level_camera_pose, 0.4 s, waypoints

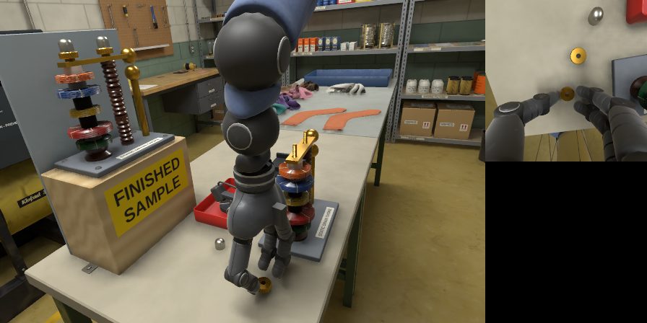R 3 387 387, 0 100 1, 63 -1 78, 28, tips 0 -25 175, 15 26 177, -15 25 177. Base. Camera 1306, -3 41 91, 100 8 0
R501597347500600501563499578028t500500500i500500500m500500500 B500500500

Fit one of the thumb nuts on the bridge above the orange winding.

R501601347500600501564499577035t500496502i500502501m500503501
